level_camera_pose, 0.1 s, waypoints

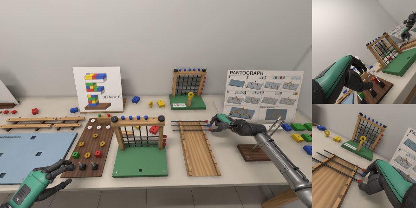R 303 550 462, -26 94 22, -2 -23 97, 9, tips 15 30 124, 15 64 125, 6 44 74, -10 40 66, -21 39 60. L -305 481 198, 34 66 67, -31 75 -58, 36, tips 19 -16 126, 21 -67 126, 4 -67 125, -9 -33 68, -20 -33 62. Base. Head 0 35. Camera 1354, 0 64 77, 100 0 0
R576638366474594522498477597009t500500500i500500500m500500500r500500500l500500500 L424620299534566567469575442036t500500500i500500500m500500500r500500500l500500500 B500500500 E500500

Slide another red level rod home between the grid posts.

R576642366474594523498476597009m500500499r500500499l499501499 Lr500500499l501500500 E504501
